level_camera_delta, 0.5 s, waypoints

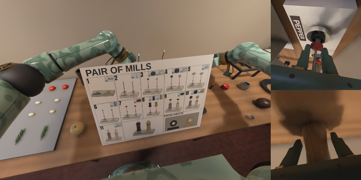R 451 396 528, -25 79 55, -91 0 -41, 66. L 16 344 404, 60 80 5, -7 0 100, 25. Base. Head -9 51. Camera 432, 0 77 63, 100 0 0

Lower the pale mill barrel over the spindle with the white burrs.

R500500501500500500475 L500500500500500500476 B500500500 E500500
